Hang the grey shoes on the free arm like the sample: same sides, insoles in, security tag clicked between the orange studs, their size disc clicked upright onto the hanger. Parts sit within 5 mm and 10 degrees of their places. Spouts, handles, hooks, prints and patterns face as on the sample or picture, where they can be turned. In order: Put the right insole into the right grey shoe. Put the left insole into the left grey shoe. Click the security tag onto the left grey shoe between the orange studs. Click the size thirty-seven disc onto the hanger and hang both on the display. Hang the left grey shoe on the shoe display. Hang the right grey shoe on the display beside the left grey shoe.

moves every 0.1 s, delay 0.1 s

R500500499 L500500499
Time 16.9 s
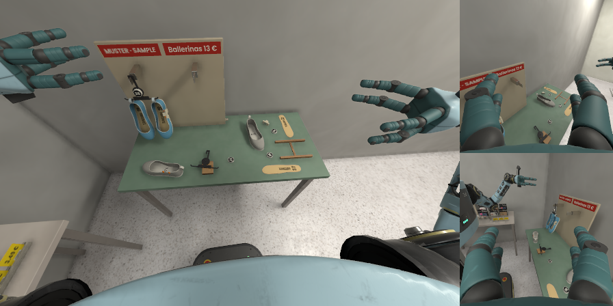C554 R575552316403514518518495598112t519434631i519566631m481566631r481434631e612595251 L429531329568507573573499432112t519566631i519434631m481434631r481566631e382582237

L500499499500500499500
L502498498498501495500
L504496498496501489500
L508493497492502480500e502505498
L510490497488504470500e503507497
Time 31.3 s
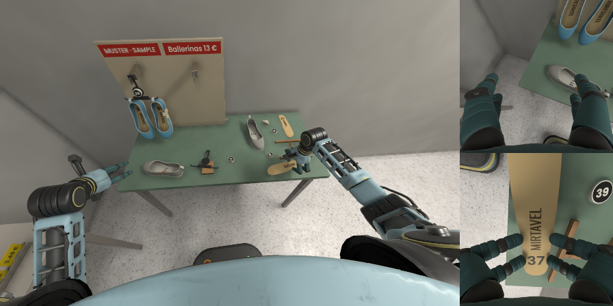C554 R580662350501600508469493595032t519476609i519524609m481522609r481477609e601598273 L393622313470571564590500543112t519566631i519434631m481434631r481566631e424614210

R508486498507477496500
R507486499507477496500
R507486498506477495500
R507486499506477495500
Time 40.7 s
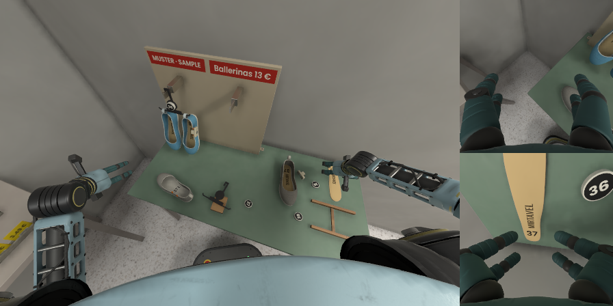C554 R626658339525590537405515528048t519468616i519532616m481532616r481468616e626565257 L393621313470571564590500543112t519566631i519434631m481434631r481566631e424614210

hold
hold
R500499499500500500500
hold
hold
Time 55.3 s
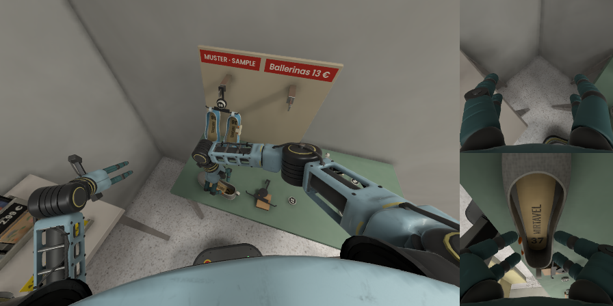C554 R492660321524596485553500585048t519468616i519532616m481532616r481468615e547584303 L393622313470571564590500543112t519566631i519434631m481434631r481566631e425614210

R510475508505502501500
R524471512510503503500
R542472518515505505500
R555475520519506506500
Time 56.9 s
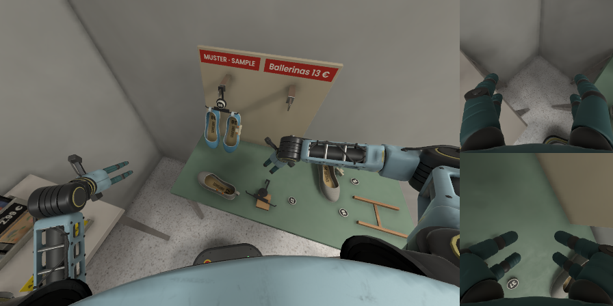C554 R557643345513589543575463555049t519468616i519532616m481532616r481468615e611568288 L393622313470571564590500543112t519566631i519434631m481434631r481566631e424614210

R571499518510509502500
R571499518509509503500
R571499518509509504500
R571499518509509504500
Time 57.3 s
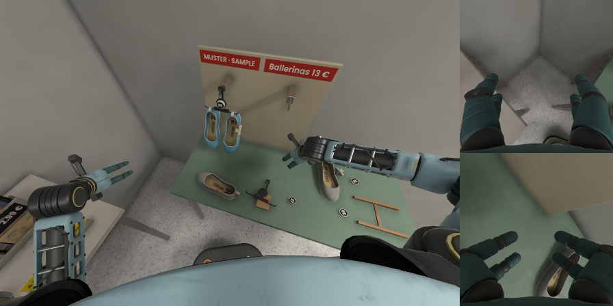C554 R579643352515585551581460543049t519468616i519532616m481532616r481468615e619564277 L393622313470571564590500543112t519566631i519434631m481434631r481566631e424614210

R571500517509509505500
R570500517509508505500
R565499516508507505500
R557499514508506505500
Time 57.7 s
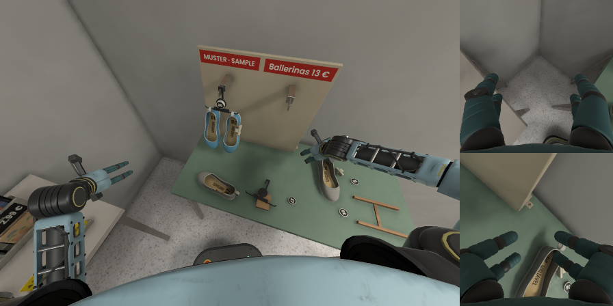C554 R601643358516581557587461532049t519468616i519532616m481532616r481468615e623560269 L393622313470571564590500543112t519566631i519434631m481434631r481566631e424614210

R544499511506505504500
R532499507505504503500
R519498504
hold
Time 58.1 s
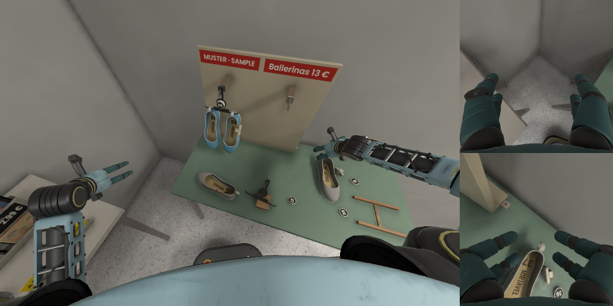C554 R615643362515578561590463525049t519468616i519532616m481532616r481468615e624559266 L393622313470571564590500543112t519566631i519434631m481434631r481566631e424614210

hold
hold
hold
B500499500
B496492500
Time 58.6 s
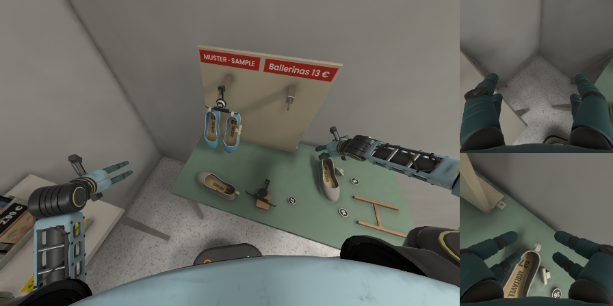C554 R617643362515577562590463524049t519468616i519532616m481532616r481468615e625559266 L393622313470571564590500543112t519566631i519434631m481434631r481566631e424614210

B490478499
B483464499
B478454498
B476451498
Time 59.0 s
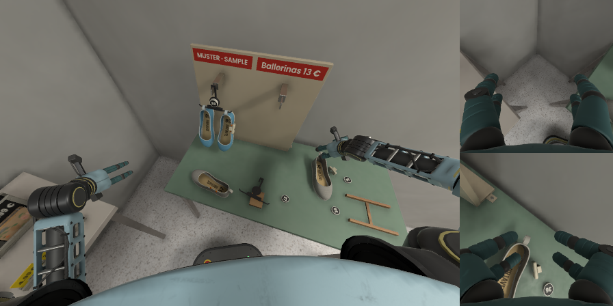C554 R617642362516577562590463524049t519468616i519532616m481532616r481468615e624559266 L394622313470571564590500543112t519566631i519434631m481434631r481566631e423614210

B478455498
B484465499
B491480500
R495498501
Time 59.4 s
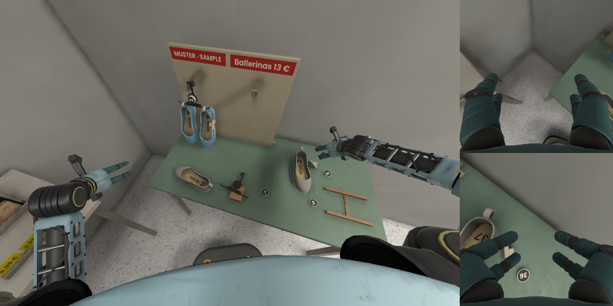C554 R615643363515577562590464524049t519468616i519532616m481532616r481468615e621559267 L392621314469570564590500543112t519566631i519434631m481434631r481566631e421614211

hold
hold
hold
hold
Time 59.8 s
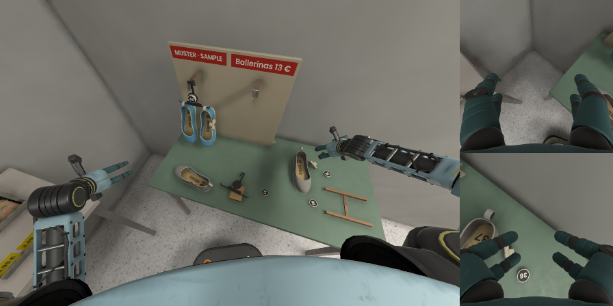C554 R617642362515577562590463524049t519468616i519532616m481532616r481468615e626559266 L393622313470571564590500543112t519566631i519434631m481434631r481566631e425614210

hold
hold
hold
hold
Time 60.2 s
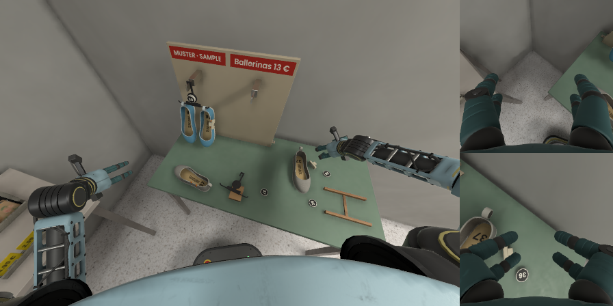C554 R616643362515577562590463524049t519468616i519532616m481532616r481468615e624559266 L393622313470571564590500543112t519566631i519434631m481434631r481566631e424614210

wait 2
Rt500499502i500502502m500502502r500498502
Rt500491509i500509509m500509509r500490509
Rt500479514i500521514m500521514r500478515
Rt500472512i500529513m500529513r500471513
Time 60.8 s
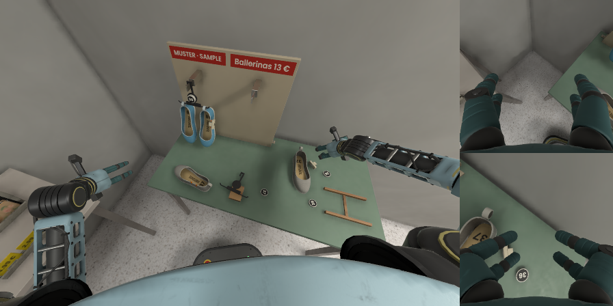C554 R616643362515577562590463524054t519465619i519535619m481535619r481465618e625559266 L393622313470571564590500543112t519566631i519434631m481434631r481566631e424614210

Rt500478506i500525507m500525507r500475507
Rr500485502
Rt500495500
hold
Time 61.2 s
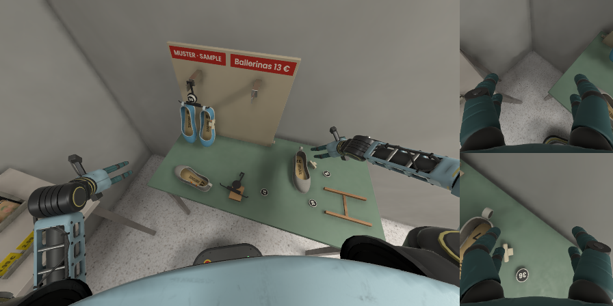C554 R616643362515577562590463524112t519436631i519564631m481564631r481436631e625559266 L393622313470571564590500543112t519566631i519434631m481434631r481566631e424614210

hold
R493499495501502500500t500513500i500487500m500488500r500512500
R487499491502503500500t500513500
R478499485503506501500t500511500i500488500m500488500r500511500
R474499481504507501500t500511500i500489500m500489500r500511500
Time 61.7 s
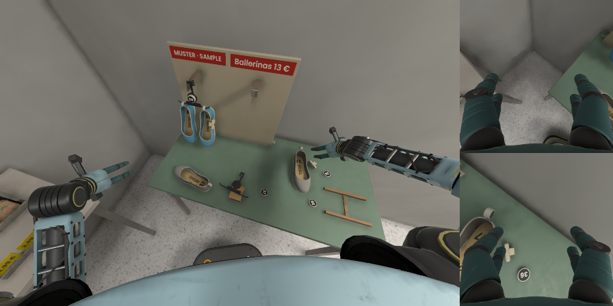C554 R615643361516577562590463522097t519444631i519557631m481558631r481442632e625559266 L393622313470571564590500543112t519566631i519434631m481434631r481566631e424614210

R474499482504507501500t500512500i500488500m500489500r500511500
R479498486504505501500t500511500i500489500m500489500r500511500
R486499491t500511500i500489500m500489500r500511500
Rt500512500i500489500m500489500r500511500
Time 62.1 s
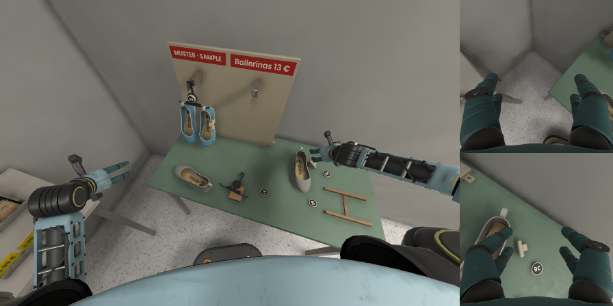C554 R608643356520575564592463514071t519458631i519544631m481546631r481454631e625559265 L393622313470571564590500543112t519566631i519434631m481434631r481566631e424614210

Rt500511500i500489500m500489500r500511500
Rt500505500i500490500m500489500r500511500
Rt500503500i500495500m500495500r500505500
Ri500496500m500495500r500505500
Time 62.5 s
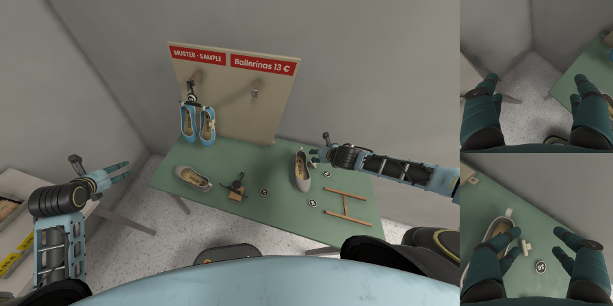C554 R606643355520574564592464513047t519470631i519532631m481533631r481466631e625559264 L393622313470571564590500543112t519566631i519434631m481434631r481566631e424614210

Rt500505499i500495499m500495499r500505499
Rt500503499i500496499m500496499r500504499
Rt500500499i500499500m500499500r500501500e499504498
Rt500498500i500501500
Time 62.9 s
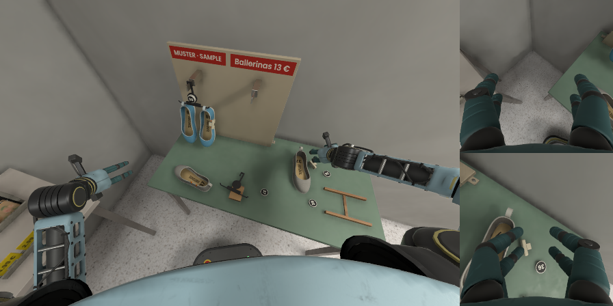C554 R606643355520574564592464513038t519473631i519527631m481528631r481472631e625559264 L393622313470571564590500543112t519566631i519434631m481434631r481566631e424614210

Re500508494
hold
Re500510494
hold
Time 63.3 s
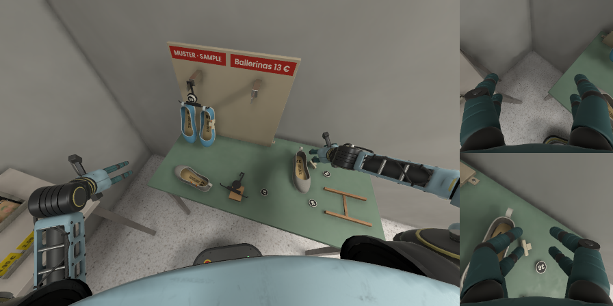C554 R606643355520574564592464513040t519472631i519528631m481528631r481471631e625561263 L393622313470571564590500543112t519566631i519434631m481434631r481566631e424614210

Re500512492
Re499514492
Re499517489
R500499499e498521487
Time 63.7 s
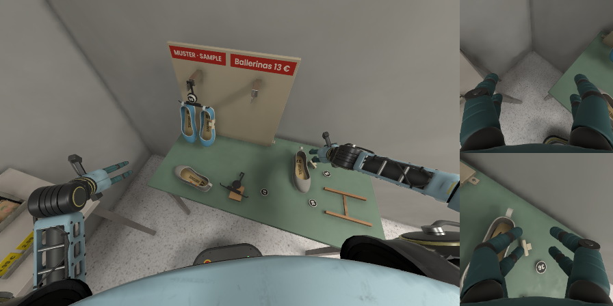C554 R606643355520574564592464513041t519472631i519528631m481528631r481471631e625563261 L393622313470571564590500543112t519566631i519434631m481434631r481566631e424614210

Re496527483
Re493535480
R501498499e488543476
Re482550474
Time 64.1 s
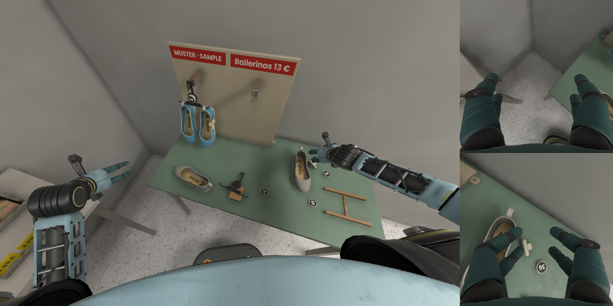C554 R606643355520574564592464514041t519472631i519528631m481528631r481471631e624571257 L393622313470571564590500543112t519566631i519434631m481434631r481566631e424614210

Re475555474
Rt500503500i500497500m500496500r500504500e468557476
R502502499500500502500t500504500i500496500r500505500e473543482
R502505499501498504500t500502500i500499500m500499500r500501500e484524488
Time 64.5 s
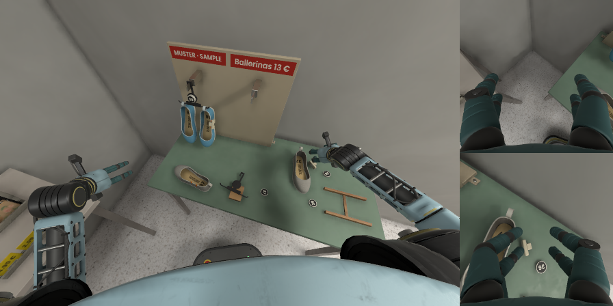C554 R606642356519574564592464514040t519472631i519528631m481528631r481472631e618587249 L393622313470571564590500543112t519566631i519434631m481434631r481566631e424614210

R502509500501495508500t500504499i500492498m500492498r500508498e497505493
R502513500501491512500t500502500i500498500m500498500r500502500e505493496
R503517501501489515500t500504500i500494499m500493499r500507499e511485500
R504519501502487518500t500500501i500501501m500502501r500498501e514479504
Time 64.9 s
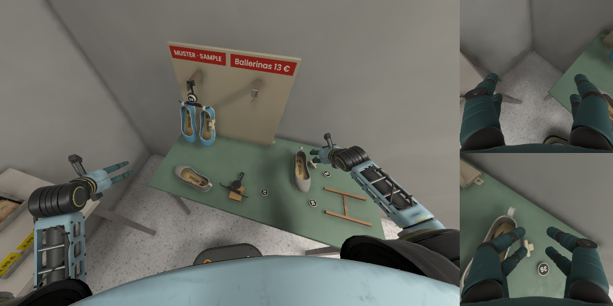C554 R606645356512575565594471517030t519476630i519522630m481522630r481478631e615592246 L393622313470571564590500543112t519566631i519434631m481434631r481566631e424614210

R505520502502486519500e514478510
R507520501502487519500e510483512
R508519502502489517500e503494514
R507519502502492513500i500501500
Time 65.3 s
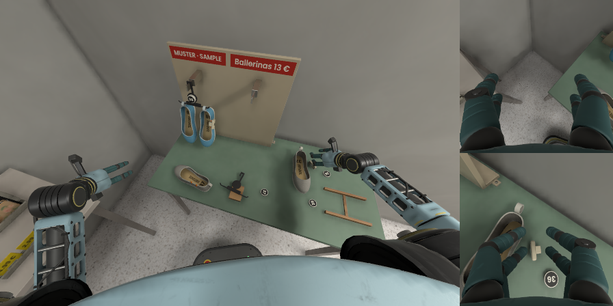C554 R607652356487575565594489532030t519477631i519523631m481523631r481477631e619586248 L393622313470571564590500543112t519566631i519434631m481434631r481566631e424614210

R503520501502494509500
R500521500
R499521500
R499519500
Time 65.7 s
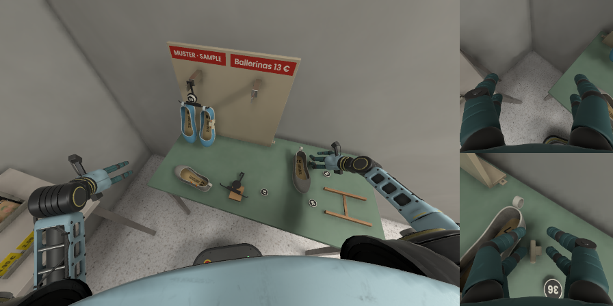C554 R608658357473571565592500538031t519477631i519524631m481524631r481476631e616589251 L393622313470571564590500543112t519566631i519434631m481434631r481566631e424614210

R499514499
hold
hold
hold
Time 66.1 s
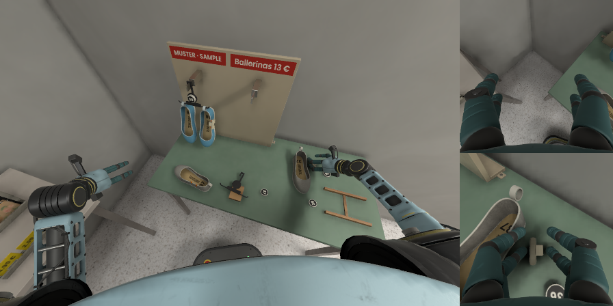C554 R608664357472571565592500539031t519477631i519524631m481524631r481476631e613593252 L393622313470571564590500543112t519566631i519434631m481434631r481566631e424614210

hold
Re498503500
Re489513497
Re480523495
Re471531495
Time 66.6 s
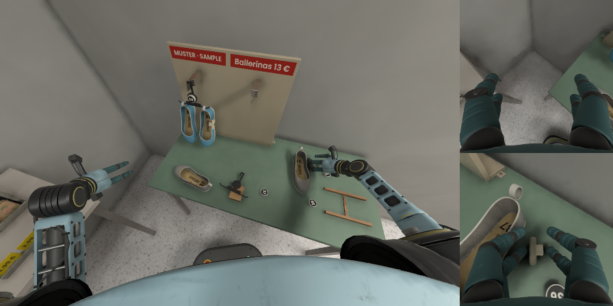C554 R608664357472571565592500539031t519477631i519524631m481524631r481476631e613594252 L393622313470571564590500543112t519566631i519434631m481434631r481566631e424614210

R500499499e466533497
Re464531500
hold
Re483513502
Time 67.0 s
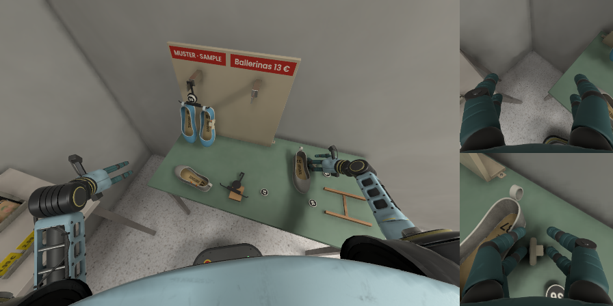C554 R608664357472571565592500539031t519477631i519524631m481524631r481476631e603604250 L393622313470571564590500543112t519566631i519434631m481434631r481566631e424614210

hold
hold
hold
hold
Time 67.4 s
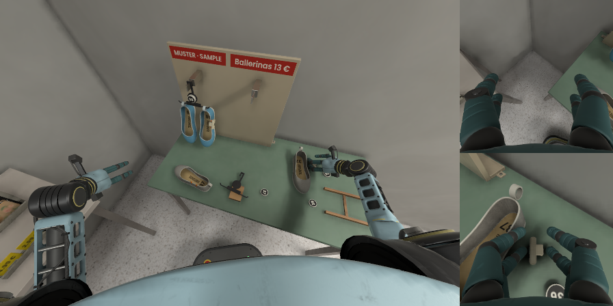C554 R608664357472571565592500539031t519477631i519524631m481524631r481476631e599607251 L393622313470571564590500543112t519566631i519434631m481434631r481566631e424614210

Rt500505500i500495500m500494500r500506500
hold
Rt500505500i500495500m500494500r500506500
Rt500505500i500495500m500494500r500506500
Rt500505500i500495500m500499500r500501500
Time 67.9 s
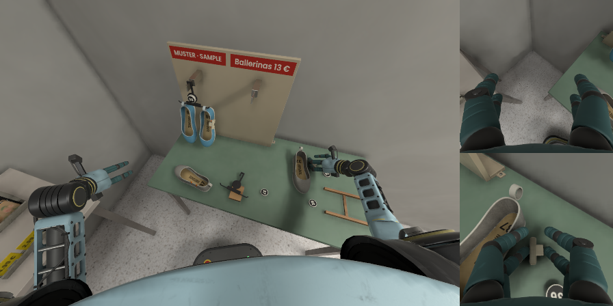C554 R608664357472571565592500539022t519481631i519519631m481519632r481481632e599607251 L393622313470571564590500543112t519566631i519434631m481434631r481566631e424614210

Rt500505500i500495500r500501499
Rt500505500i500495500m500499499
Rt500505500i500495500
Rt500505500i500495500
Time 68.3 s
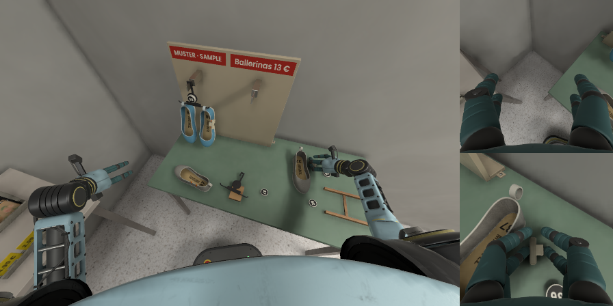C554 R608664357472571565592500539011t519487631i519514631m481519632r481481631e599607251 L393622313470571564590500543112t519566631i519434631m481434631r481566631e424614210

Rt500505500i500495500r500501500
Rt500505500i500495500
Rt500504500i500495500
Rt500502499i500498499m500496499r500504499
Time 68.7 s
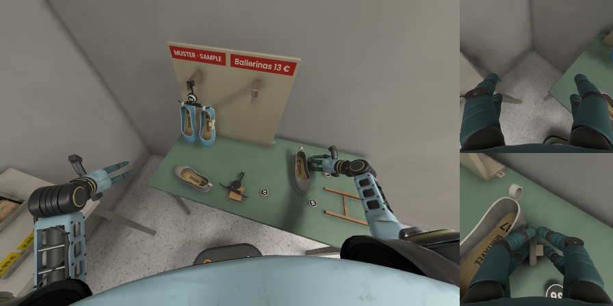C554 R608664357472571565592500539000t519493631i519508631m481519631r481481631e599607251 L393622313470571564590500543112t519566631i519434631m481434631r481566631e424614210

Rt500505497i500492496m500490497r500511497
R500496499t500503498i500496497m500494498r500506498
R500488499t500502499i500496498
R498475497500499500500
R493461494500498500500
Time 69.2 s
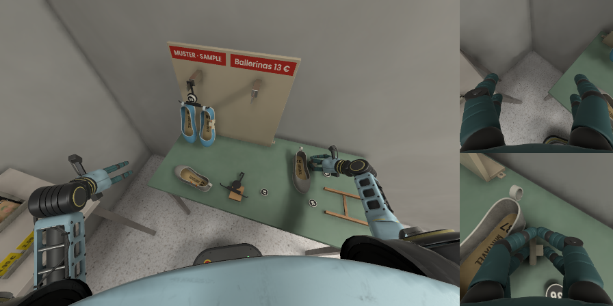C554 R608663357472571565592500539000t519495631i519507631m481518631r481482631e599607250 L393622313470571564590500543112t519566631i519434631m481434631r481566631e424614210

R486449489499496500500
R479441485499494500500
R473437481499492500500
R466437479499490500500
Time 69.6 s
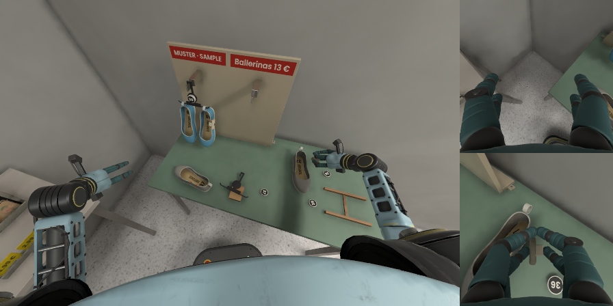C554 R605649354471571564591500542000t519495631i519507631m481518631r481482631e603604245 L393622313470571564590500543112t519566631i519434631m481434631r481566631e424614210

R459441478499489500500i500497498
R450449479499489500500
R442458480500489500500
R434470481500490500500i500497499
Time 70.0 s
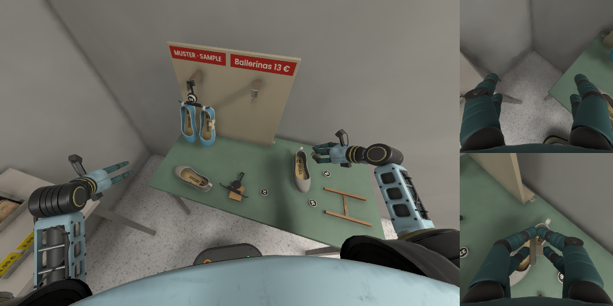C554 R593631348465572560586500551000t519495631i519508630m481518631r481482631e607601240 L393622313470571564590500543112t519566631i519434631m481434631r481566631e424614210

R429479483500490500500
R426488484499491501500
R425494485500491501500
R425498486500491501500i500496499
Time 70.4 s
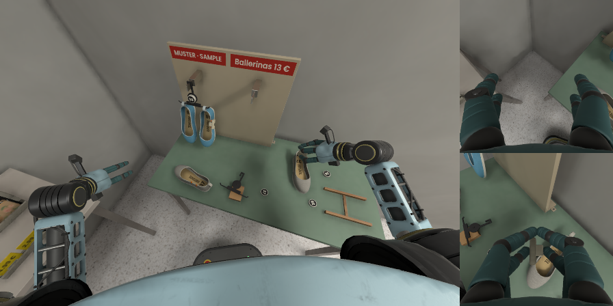C554 R573623343460573556581499559000t519495631i519508630m481518631r481482631e606601239 L393622313470571564590500543112t519566631i519434631m481434631r481566631e424614210

R424500486500491501500
R424502487500491501500
R424503487500492501500
R424505487500492501500
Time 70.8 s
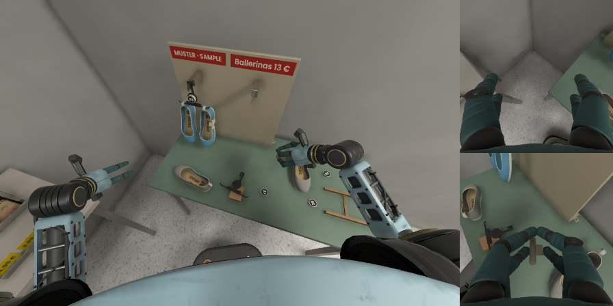C554 R549623338455573552575500566000t519495631i519508631m481518631r481482631e603604242 L393622313470571564590500543112t519566631i519434631m481434631r481566631e424614210

R424507487500492501500
R424509488500492501500
R425512488500492501500
R425514488501492501500
